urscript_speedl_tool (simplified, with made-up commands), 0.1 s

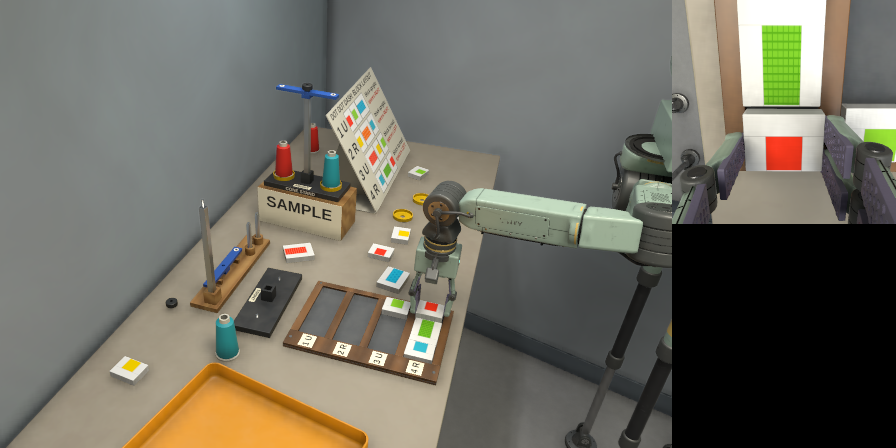R 221 818 977, 0 100 0, -95 0 31, 54. Base. Camera 859, 1 54 84, 100 -3 0

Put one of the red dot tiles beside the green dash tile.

speedl(in_tool([0.010, -0.009, 0.009, 0.00, 0.00, 0.00]), a=5)
rq_move(160)
set_base([0.000, 0.000, 0.00])
